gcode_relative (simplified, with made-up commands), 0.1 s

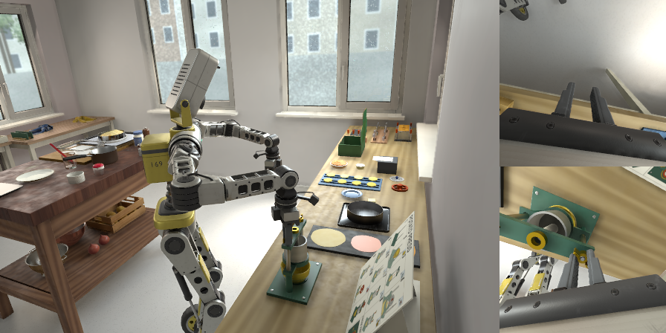R 356 -471 216, 0 0 -100, 4 -100 0, 16. L 450 221 127, 0 0 -100, 52 86 0, 28. Base. Camera 149 -1381 807, 11 93 -35, 99 -14 -6

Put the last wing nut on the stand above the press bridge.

T1 G91 G1 X-0.5 Y-0.6 Z-0.1 A0.1 B0.1 C-11.9 S0.0
